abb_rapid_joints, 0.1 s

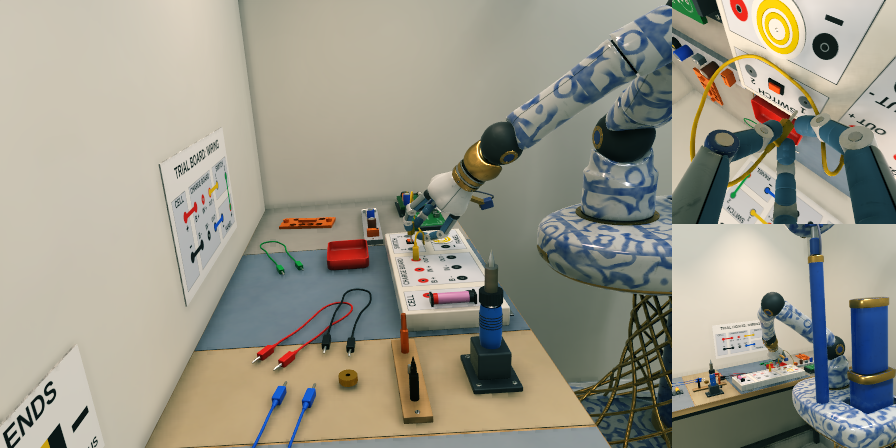R joints -89 48 -72 130 16 13 -57, 497 64 886, 56 -44 -71, 36 89 -27, 13, tips 0 -11 147, 17 10 147, -11 9 149. Torso joints 469. Base. Camera 617 1077 1234, 4 -95 -31, -100 -2 -8
MoveAbsJ [-88.9,48.3,-72.4,129.9,16.3,12.6,-57.1], vmax, fine, tool0;
g_MoveTo 13.5;
Set_thumb [0.0,-10.6,147.1];
Set_index [17.1,9.9,146.8];
Set_middle [-10.8,8.6,148.5];
Set_torso [468.8];
Set_base [0.0,0.0,0.0];

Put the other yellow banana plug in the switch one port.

MoveAbsJ [-89.5,48.9,-72.5,130.5,16.7,11.9,-56.6], vmax, fine, tool0;
g_MoveTo 0.0;
Set_thumb [0.0,2.2,140.3];
Set_index [17.0,9.7,146.4];
Set_middle [2.9,-10.0,137.8];
Set_base [0.0,0.1,0.0];
